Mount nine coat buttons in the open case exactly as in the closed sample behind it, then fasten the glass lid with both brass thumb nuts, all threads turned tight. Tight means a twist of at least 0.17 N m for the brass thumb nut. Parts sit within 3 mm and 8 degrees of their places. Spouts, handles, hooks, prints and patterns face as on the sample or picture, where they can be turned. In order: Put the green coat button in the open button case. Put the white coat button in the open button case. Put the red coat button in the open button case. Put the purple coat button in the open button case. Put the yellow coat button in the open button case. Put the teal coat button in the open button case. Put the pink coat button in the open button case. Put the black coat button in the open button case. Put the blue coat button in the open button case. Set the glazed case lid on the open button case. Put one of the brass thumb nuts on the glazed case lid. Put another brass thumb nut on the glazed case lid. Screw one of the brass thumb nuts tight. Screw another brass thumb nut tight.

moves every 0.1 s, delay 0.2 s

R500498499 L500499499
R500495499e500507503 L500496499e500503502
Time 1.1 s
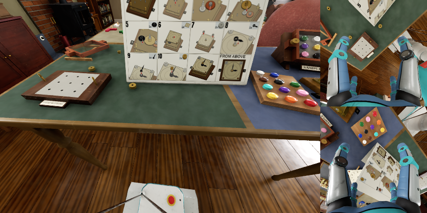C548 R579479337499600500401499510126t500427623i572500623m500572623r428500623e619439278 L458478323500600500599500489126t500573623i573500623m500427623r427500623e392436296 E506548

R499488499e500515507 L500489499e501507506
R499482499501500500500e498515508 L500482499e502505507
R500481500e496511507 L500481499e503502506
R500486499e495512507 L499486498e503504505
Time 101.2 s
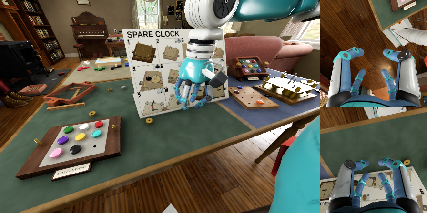C537 R530541322499600500420500559035t500476623i524500623m500524624r476500623e604475333 L391481241500600500580500560061t500537623i537500623m500463623r463500623e377444172 E463537

R552499520500502500500
R552499520
R552499520500502500500
R552499520
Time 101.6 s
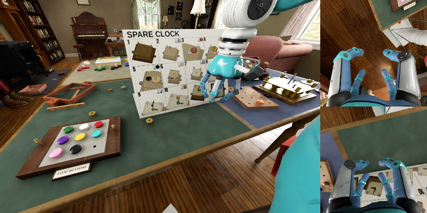C537 R553542331500600500421500561035t500476623i524500623m500524624r476500623e620455321 L391481241500600500580500560061t500537623i537500623m500463623r463500623e377444172 E463537

R552499520500502500500
R551499520
R550499521500501500500
R548499525500501499500
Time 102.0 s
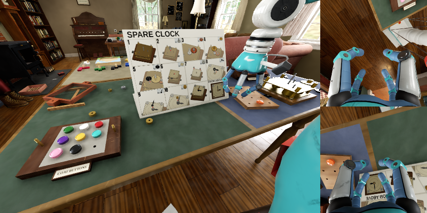C537 R575542340499600500423500564035t500476623i524500623m500524624r476500623e623439311 L391481241500600500580500560061t500537623i537500623m500463623r463500623e377444172 E463537

R541499534500502499500
R533499543
R526500549500501500500
R521501550500501500500
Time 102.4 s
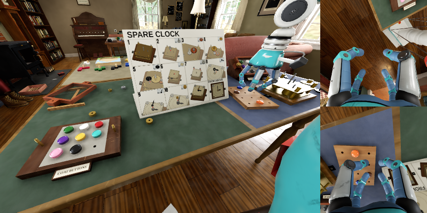C537 R595541353500600500424500565035t500476623i524500623m500524624r476500623e623438310 L391481241500600500580500560061t500537623i537500623m500463623r463500623e377444172 E463537

R517509546
R515517539501501499500
R509521524501502499500
R504518510
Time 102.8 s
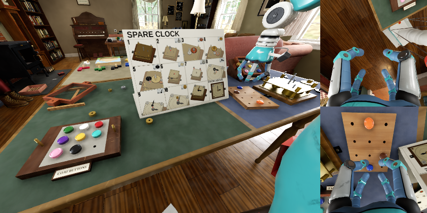C537 R603544373499600499425500566035t500476623i524500623m500524624r476500623e622452317 L391481241500600500580500560061t500537623i537500623m500463623r463500623e377444172 E463537

R502510501
R501503499500501500500
hold
hold
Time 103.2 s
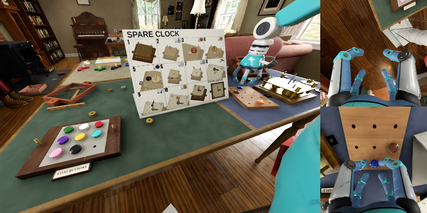C537 R605551378500600500426500568035t500476623i524500623m500524624r476500623e621457319 L391481241500600500580500560061t500537623i537500623m500463623r463500623e377444172 E463537

R499504500
R498510500
R499512499
R500509499t500504500i495500500m500495500r504500500e497503503
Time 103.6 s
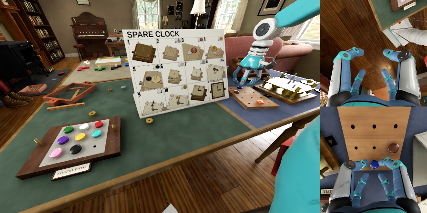C537 R605553378500600499427500568035t500476623i524500623m500524624r476500623e621459320 L391481241500600500580500560061t500537623i537500623m500463623r463500623e377444172 E463537

R501505499t500505500i494500500m500494500r505500500
Rt500505500m500494500r505500500
R501501499t500505500i494500500m500494500r505500500
Rt500505500i494500500m500494500r505500500
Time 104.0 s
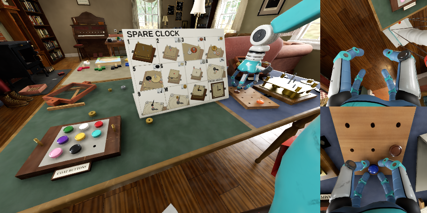C537 R605556378500600500427500568027t500480623i520500624m500521624r479500623e620460321 L391480241500600500580500560061t500537623i537500623m500463623r463500623e377444172 E463537

Rt500505500i494500500m500494500r505500500
Rt500501499i497500499m500498499r502500499
R501500499t500507496i488500494m500489494r511500495
R501493499500499500500t500514492i480500488m500480488r519500489
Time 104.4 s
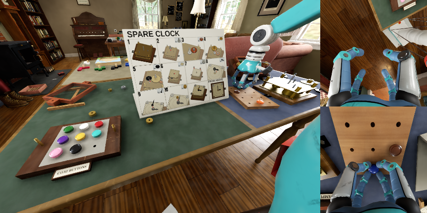C537 R605556378500600500427500568021t500483624i517500625m500517624r483500624e620460321 L391480241500600500580500560061t500537623i537500623m500463623r463500623e377444173 E463537

R500482498t500517490i475500484m500475485r524500485
R498468493500499500500i476500485m500476486
R495461486500498500500
R490470471500498500500
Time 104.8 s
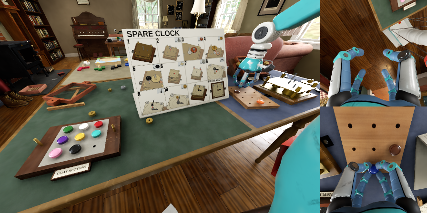C537 R604551377500600500426500567018t500485622i515500623m500516623r484500623e621454319 L391480241500600500580500560061t500537623i537500623m500463623r463500623e377444172 E463537

R484484458
R482494451500499500500
R480497451500498500500
R473499454499498500500
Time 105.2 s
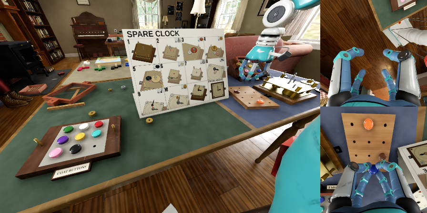C537 R599541364500600501425500566018t500485622i515500623m500516623r484500623e623440311 L391480241500600500580500560061t500537623i537500623m500463623r463500623e377444172 E463537

R466499460499498501500
R459499469
R454499476500499500500
R452499479500498500500
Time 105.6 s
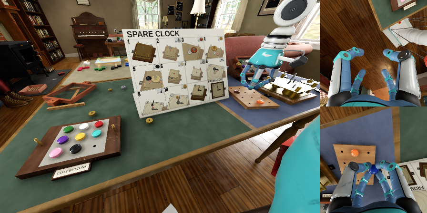C537 R586541345500600500423500563018t500485622i515500623m500516623r484500622e623437309 L391480241500600500580500560061t500537623i537500623m500463623r463500623e377444172 E463537

R451499480
R451498481500499500500
R452498481500498500500
R452499481500498501500
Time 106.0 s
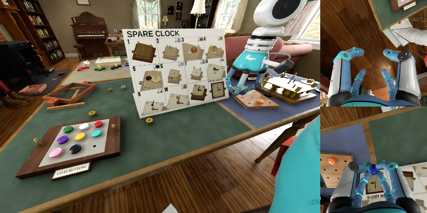C537 R565541336500600500421500562018t500485622i515500623m500516623r484500622e621449317 L391480241500600500580500560061t500537623i537500623m500463623r463500623e377444172 E463537

R451499480e474544529
R451499480500499500500e467542530
R452499481500498500500
R452499480500498500500
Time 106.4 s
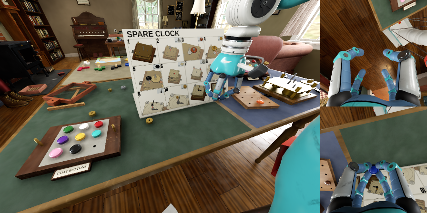C537 R543541327500600500420500560018t500485622i515500623m500516623r484500622e611468329 L391480241500600500580500560061t500537623i537500623m500463623r463500623e377444172 E463537

R451499480500498500500
R451499480
R452499480500499501500
R452499480500498501500
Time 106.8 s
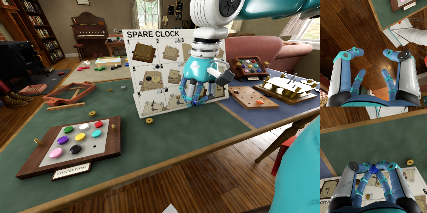C537 R522541319500600500418500558018t500485622i515500623m500516623r484500622e588484339 L391481241500600500580500560061t500537623i537500623m500463623r463500623e377444172 E463537

R452499480
R451499480501498500500
R451499480
R451499480500498501500
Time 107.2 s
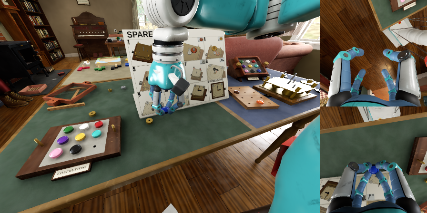C537 R501541310500600500417500556018t500485622i515500623m500516623r484500622e563492340 L391481241500600500580500560061t500537623i537500623m500463623r463500623e377444172 E463537

R452499480
R451498480500499500500
R452500480500498500500
R456506482
